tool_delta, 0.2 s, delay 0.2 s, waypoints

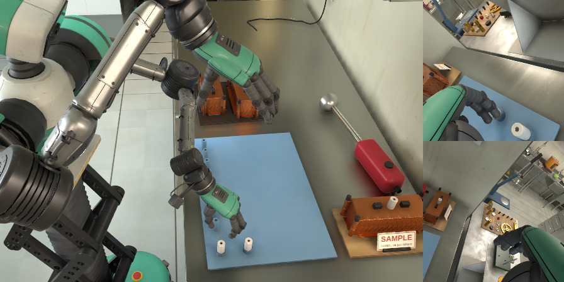R 44 412 536, 0 100 0, 98 0 -18, 96, tips 15 -12 123, 21 106 124, 4 106 125, -13 107 122, -28 104 102. L 39 892 623, 0 100 0, -92 0 39, 45, tips 15 -17 124, 24 -77 125, 7 -77 125, -10 -40 66, -22 -39 60. Base. Camera 990, 1 68 73, 100 -1 0

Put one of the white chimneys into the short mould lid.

R501500500500500500500 L519495514500501501499t500500500i500500500m500500500r500500499l501500499 B500500500
